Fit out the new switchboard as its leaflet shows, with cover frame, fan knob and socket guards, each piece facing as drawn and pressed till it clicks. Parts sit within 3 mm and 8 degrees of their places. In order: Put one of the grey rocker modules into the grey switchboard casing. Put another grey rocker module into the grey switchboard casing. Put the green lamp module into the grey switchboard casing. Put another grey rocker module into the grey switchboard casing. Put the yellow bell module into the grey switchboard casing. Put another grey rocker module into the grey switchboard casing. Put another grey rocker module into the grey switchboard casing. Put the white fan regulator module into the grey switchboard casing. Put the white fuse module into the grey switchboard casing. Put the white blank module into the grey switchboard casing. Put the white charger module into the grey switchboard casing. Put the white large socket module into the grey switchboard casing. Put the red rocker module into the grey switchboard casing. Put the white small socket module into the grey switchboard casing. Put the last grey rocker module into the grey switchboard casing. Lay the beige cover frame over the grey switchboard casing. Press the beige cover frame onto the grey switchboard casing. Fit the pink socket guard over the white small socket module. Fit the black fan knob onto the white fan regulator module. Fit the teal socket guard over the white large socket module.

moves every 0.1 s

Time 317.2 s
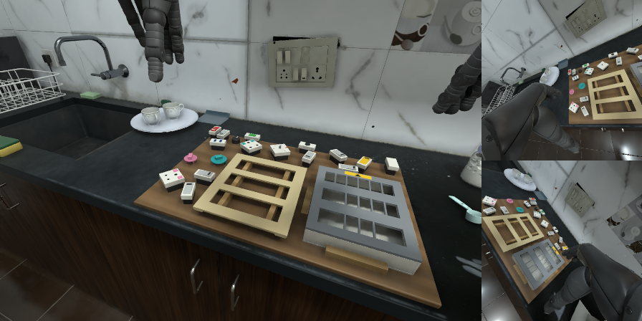C532 R567526312500600500493500600096t515488623i521606624m504606625r487607622l472604602e624523255 L476516334500600500507500400096t515512623i521394624m504394625r487393622l472396602e419504270 E497519

R499499499 L499499499
E492500
E471501
E440503
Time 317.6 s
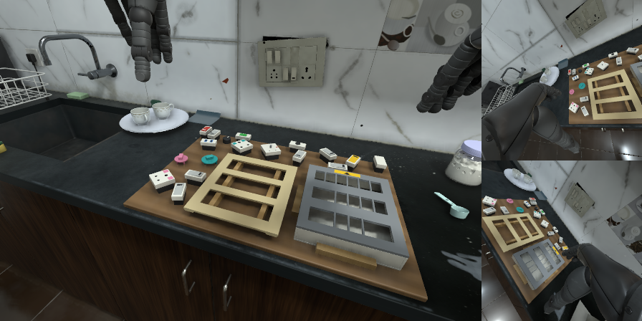C532 R561526315499600500487500599096t515488623i521606624m504606625r487607622l472604602e623523263 L469516332500600500513500401096t515512623i521394624m504394625r487393622l472396602e417504265 E494520

E408504
E379506
E359506
E350507
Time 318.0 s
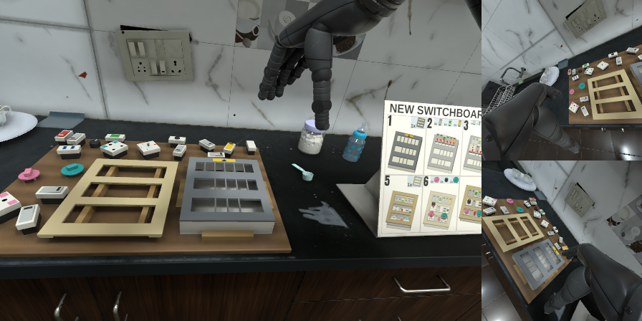C531 R512526333500600500440500580096t515488623i521606624m504606625r487607622l472604602e591523317 L423516303500600500560500420096t515512623i521394624m504394625r487393622l472396602e411505219 E464521

E352507
E365506
E387505
E417504
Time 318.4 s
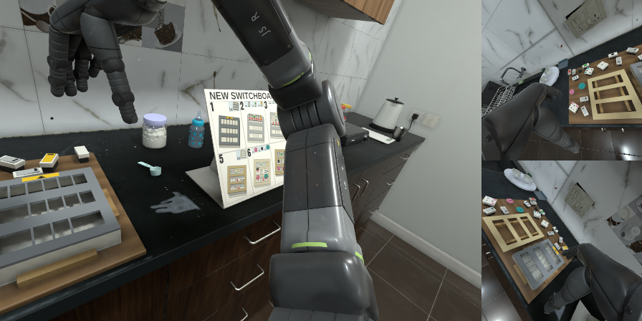C526 R454528322500600499406500535096t515488623i521606624m504606625r487607622l472604602e529524351 L396517248500600500594500465096t515512623i521394624m504394625r487393622l472396602e431506171 E432522

E451502
hold
hold
hold
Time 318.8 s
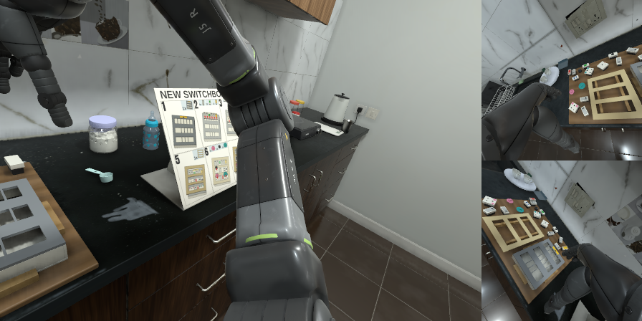C525 R443528315500600499403500524096t515488623i521606624m504606625r487607622l472604602e514525354 L394518235500600500597500477096t515512623i521394624m504394625r487393622l472396602e439506162 E425523

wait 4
L501500498
Re502498501 Le500498498
R501500499e504495501 Le500495497
Re505493502 L501499499e500493497
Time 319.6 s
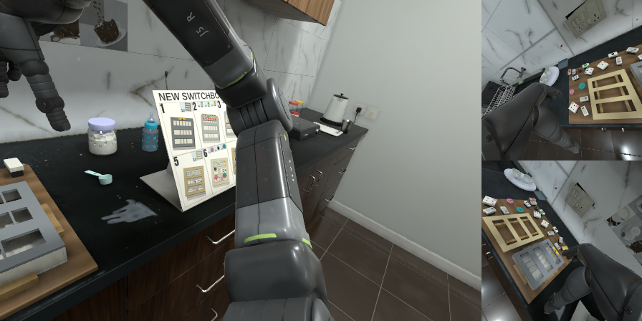C525 R442530316500600499403500523096t515488623i521606624m504606625r487607622l472604602e514526354 L393520235500600500597500477096t515512623i521394624m504394625r487393622l472396602e438507162 E425523

Re506492502 Le500492496
R500500499e507491502 L500501499e501491495
Re508489501 Le501489495
R500500498e508488502 Le501488495
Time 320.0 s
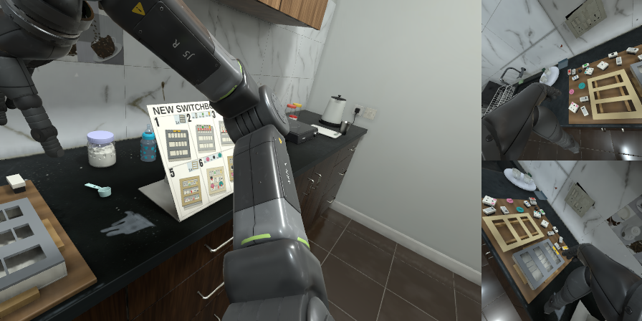C525 R437537317500600500403500523096t515488623i521606624m504606625r487607622l472604602e512529356 L389527236500600500597500477096t515512623i521394624m504394625r487393622l472396602e434510161 E425523

Re509486502 Le501486494
Re509486502 Le501486494
Re510485502 Le502485494
Re509485502 Le502485495
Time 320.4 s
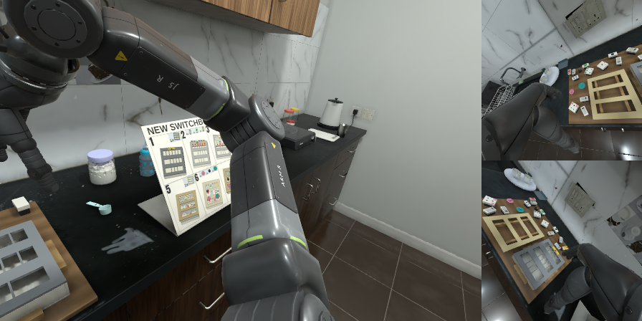C524 R431547318500600500403500523096t515488623i521606624m504606625r487607622l472604602e509533358 L382537238500600500597500477096t515512623i521394624m504394625r487393622l472396602e428514160 E425523

Re509485501 Le501485495
Re508484501 Le501486495
Re508485501 Le501486495
Re507485501 L501499498e501486496
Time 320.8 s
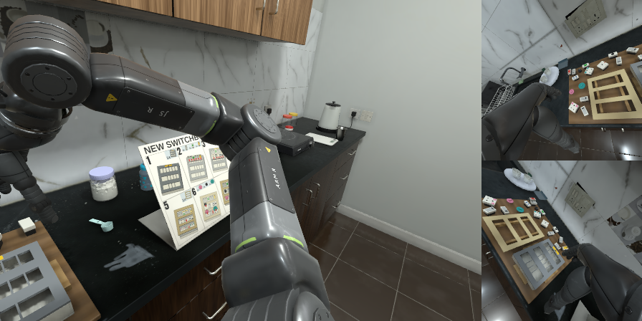C524 R425558319500600499403500523096t515488623i521606624m504606625r487607622l472604602e506537360 L376548239500600500597500477096t515512623i521394624m504394625r487393622l472396602e423519160 E425523

Re507485501 Le501485496
R501498498e506484501 Le501485496
R501498499e506485501 L501498498e501485497
Re505487501 Le500488497
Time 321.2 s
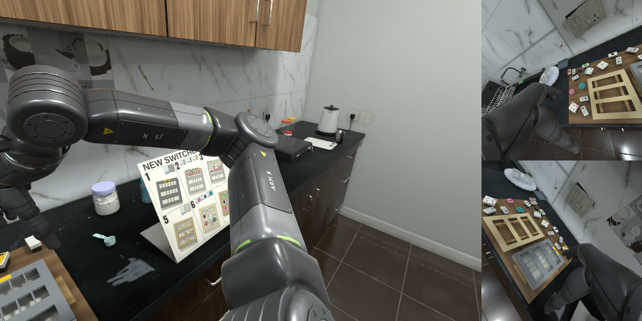C523 R420567320500600499403500523096t515488623i521606624m504606625r487607622l472604602e504540362 L372557240500600500597500477096t515512623i521394624m504394625r487393622l472396602e419522159 E425523

Re504489501 Le500490498
R501498498e503491500 Le500491498
Re502493500 Le500493499
hold
